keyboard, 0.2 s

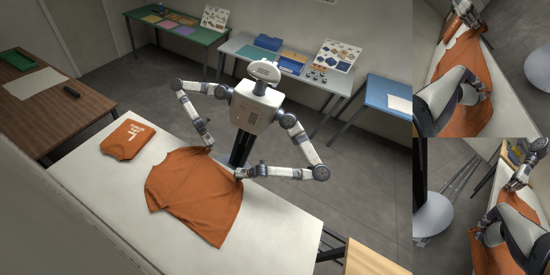R 100 1140 843, 0 100 0, 79 0 -61, 1, tips 16 30 123, 21 45 124, 4 46 125, -12 47 122, -27 49 110. L 299 1145 586, -4 100 -8, 86 0 -51, 0, tips 14 -36 125, 21 -50 126, 4 -51 126, -13 -48 122, -28 -49 109. Base. Camera 1183, 5 77 63, 100 -7 0

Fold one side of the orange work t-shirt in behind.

R> a3 r15 s3 x1 L> a1 r4 s2 i1 l1
